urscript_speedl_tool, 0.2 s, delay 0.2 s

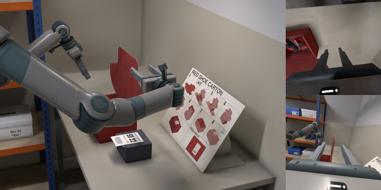R 12 571 1490, -42 0 91, 91 0 42, 69. L -260 726 1815, 38 91 18, -42 0 91, 44. Base. Camera 898, 1 42 91, 100 -3 0

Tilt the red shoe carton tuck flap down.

speedl(in_tool([0.003, 0.009, 0.162, 0.00, 0.00, 0.00]), a=5) # right
rq_move(176) # right
speedl(in_tool([0.000, 0.000, 0.000, 0.00, 0.00, 0.00]), a=5) # left
rq_move(167) # left
set_base([0.000, 0.000, 0.00])
